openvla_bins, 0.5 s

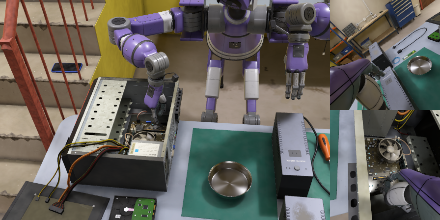R -1 -7 1603, 43 39 81, -63 78 -3, 0, tips 32 78 94, 29 110 121, 6 40 64, -10 37 59. L 405 -87 1316, 7 71 70, 15 -70 70, 96, tips 15 12 123, 21 -106 124, 4 -106 125, -13 -107 122. Camera 1194, -7 -71 -70

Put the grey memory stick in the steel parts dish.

99 130 112 118 143 178 0 128 128 128 128 128 128 128 128 128 128 128 128 128 128 128 128 128 128 255 128 128 128 128 128 128 128 128 128 128 128 128
